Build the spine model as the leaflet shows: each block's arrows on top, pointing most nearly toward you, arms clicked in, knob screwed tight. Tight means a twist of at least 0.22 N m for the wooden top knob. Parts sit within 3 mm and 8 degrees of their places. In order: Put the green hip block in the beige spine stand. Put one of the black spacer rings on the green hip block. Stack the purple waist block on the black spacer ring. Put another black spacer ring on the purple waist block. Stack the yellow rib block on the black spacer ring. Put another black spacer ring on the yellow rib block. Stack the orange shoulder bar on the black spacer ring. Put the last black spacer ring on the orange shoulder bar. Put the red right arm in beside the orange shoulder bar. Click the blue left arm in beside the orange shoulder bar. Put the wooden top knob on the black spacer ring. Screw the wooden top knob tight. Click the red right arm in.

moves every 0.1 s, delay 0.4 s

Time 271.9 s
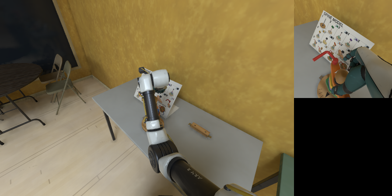C538 R510607393470594515545500589055t515499625i515594626m506543574r490540566l478539559e516610300

R499488499500504499500t500510500i500489500
R499477502499508497500
R500473514498512496500t500510500i500490500
R502480527497515495500t500509500i500490500
R503495535497517495500t500509500i500496500
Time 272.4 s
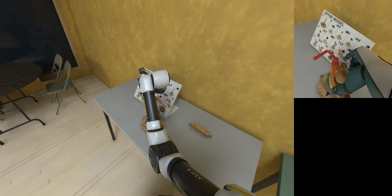C538 R510607393470594515545500589055t515499625i515594626m506543574r490540566l478539559e516610300

R503510535497517495500t500507500i500495500
R502522522497516496500t501506499i501490498
R500526509497513497500t500502500i500498500
R497524501498510498500
R497517499499507498500
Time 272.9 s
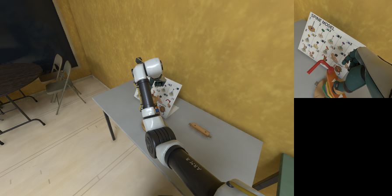C538 R511599403479596516563500578031t515514625i515578626m506543574r490540566l478539559e513597309

R498508499500504499500i500501500
R499502499
hold
hold
R499508500t500503500i500498500
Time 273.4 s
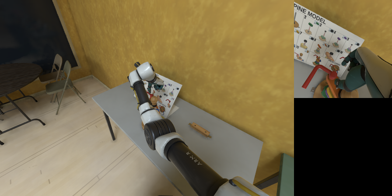C538 R512611409488598515578500563026t515519625i515575626m506543574r490540566l478539559e512591311

R498517501t500501500
R497522501i500499500
R497519501500500499500
R497514501
R498509500
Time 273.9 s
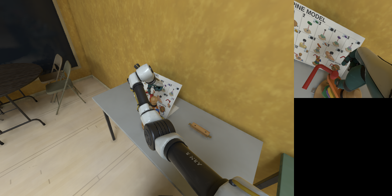C538 R512614409488598515579500562024t515520625i515574626m506543574r490540566l478539559e512591311

R498504499
hold
hold
R500498499t500507500i500493500
Rt500513500i500487500
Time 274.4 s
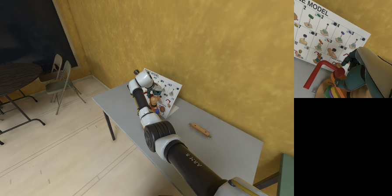C538 R511622410489598515579500562024t515520625i515574626m506543574r490540566l478539559e512593310

Rt500513500i500487500
Rt500505499i500495499
Rt501515494i502486494m500500498r500500498l500501498
Rt503528487i505473487m500500497r500500497l501500497
Rt504536483i507467483m500500497r500500497l501501497
R499495499m500500497r500500497l501501498
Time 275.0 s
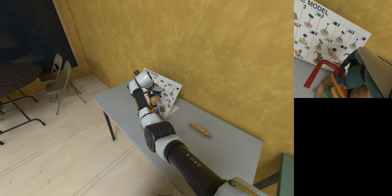C538 R511623410489598515579500562010t515529625i515564626m506543574r490540566l478539559e512593310

R499492499t504536484i505466483m500500497r500500497l501500498
R499488499m500500497r500500497l500500498
R500485498t505536483m500500497r500500497l500500498
R500483498
R499487498i506466482m500500497r500501498l500501498
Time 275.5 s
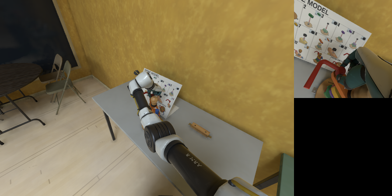C538 R511623410489598515579500562008t515530624i515562625m507544570r490540562l479540556e512593310

R499491499
hold
Rm500501498r500501498l500501499
hold
hold
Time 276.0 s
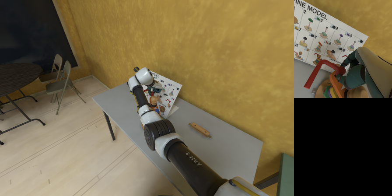C538 R511617410489598515579499562007t515531624i516562625m507544566r490540558l479540553e512591311

R498501497503502499500r499502499
R498504496505503498500
R497506496504503498500
R498505497
R499505498501501499500
R499505498
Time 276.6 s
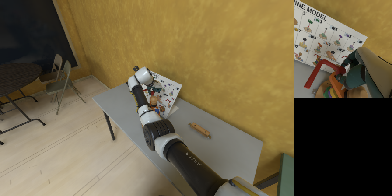C538 R510617410490598517580498561008t515531624i516562625m507545563r490543556l478542551e512591311

R499504498
R499503498
hold
hold
R499499499
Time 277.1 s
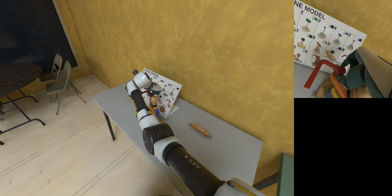C538 R510621410492598520581494558008t515531624i516562625m507545563r490543556l478542551e511595309

hold
hold
R500502498
R500506498
R499508498
R499510499
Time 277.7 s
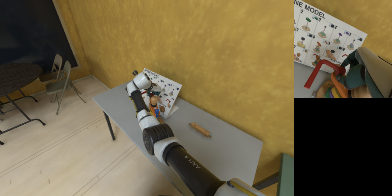C538 R510622410492598521581494558008t515531624i516563625m507545563r490543556l478542551e511595309

R499510499
R500512498
R500514498
R499516499
R499512499
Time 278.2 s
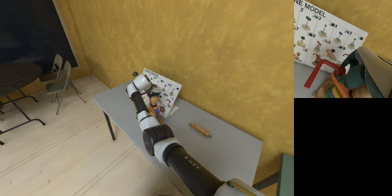C538 R510624410492597521581494558008t515531624i516563625m507545563r490543556l478542551e511596308

hold
R499509499
R499506499
R499503499
R499500499
